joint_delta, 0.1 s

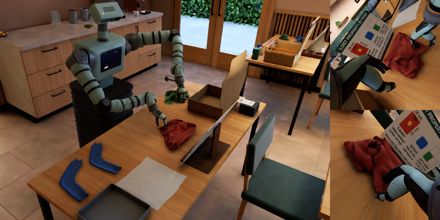R joints 53 18 -66 87 41 -94 105, 490 12 27, -1 -1 -100, 100 1 -1, 33, tips 12 17 105, 17 62 105, 4 63 105. L joints 94 66 -110 107 63 -29 61, 521 189 147, 0 0 -100, -84 54 0, 36, tips 13 -15 104, 17 -64 106, 4 -64 106. Torso joints 253. Base. Camera 1300 -1157 968, -48 72 -50, 82 57 2

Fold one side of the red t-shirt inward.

R494495491481481526495501t500500500i500500500m500500500 L486507516513478472548501t500500500i500500499m500500500 B500500500
